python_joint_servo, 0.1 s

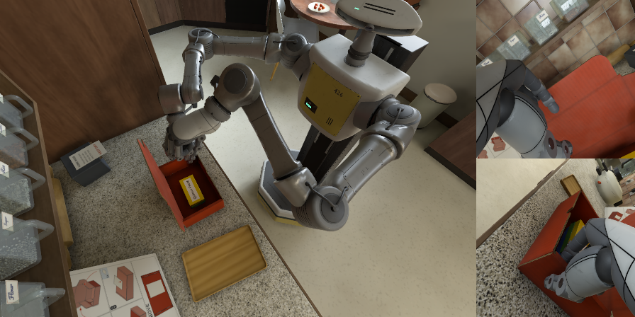R joints 70 62 -60 110 96 -54 -34, 660 -145 950, 28 1 -96, 2 100 2, 0, tips 18 49 133, 17 68 135, 7 48 67, -11 46 60. L joints 84 29 -46 107 38 -106 69, 687 -9 1177, 31 -1 -95, -95 5 -31, 27, tips 13 -19 134, 16 -77 135, 7 -47 80, -11 -43 71. Torso joints 637. Base. Camera 732 325 1647, -29 -44 -85, -84 55 0
right.servo_j([1.221, 1.082, -1.042, 1.918, 1.669, -0.936, -0.599])
right.gripper.move(0.000)
right.move_thumb(0.018, 0.049, 0.133)
right.move_index(0.017, 0.068, 0.135)
right.move_middle(0.007, 0.048, 0.067)
right.move_ring(-0.011, 0.046, 0.060)
left.servo_j([1.471, 0.509, -0.802, 1.859, 0.658, -1.842, 1.207])
left.gripper.move(0.027)
left.move_thumb(0.013, -0.019, 0.134)
left.move_index(0.016, -0.077, 0.135)
left.move_middle(0.007, -0.047, 0.080)
left.move_ring(-0.011, -0.043, 0.071)
torso.move(0.637)
base.move(0.000, 0.000, 0.000)

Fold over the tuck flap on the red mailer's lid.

right.servo_j([1.222, 1.082, -1.042, 1.918, 1.669, -0.936, -0.599])
right.move_thumb(0.017, 0.082, 0.114)
right.move_index(0.023, 0.033, 0.117)
right.move_ring(-0.011, 0.047, 0.060)
left.servo_j([1.514, 0.507, -0.777, 1.791, 0.691, -1.830, 1.168])
left.gripper.move(0.021)
left.move_thumb(0.014, -0.023, 0.134)
left.move_index(0.016, -0.073, 0.135)
left.move_middle(0.007, -0.047, 0.079)
left.move_ring(-0.011, -0.044, 0.070)
